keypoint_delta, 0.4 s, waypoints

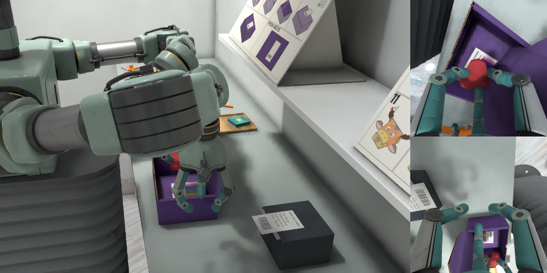R -3 507 734, 0 100 0, -89 0 46, 44, tips 0 -30 147, 26 15 147, -26 15 147. L -53 518 932, 3 100 1, 35 -2 94, 37, tips 0 26 146, 23 -13 146, -23 -13 146. Base. Camera 1386, 0 44 90, 100 -1 0

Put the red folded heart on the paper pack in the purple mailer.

R499500501505499499497499503t500500500i500500500m500500500 L502500495495501486505500512t500493498i491505497m509504497 B499500500
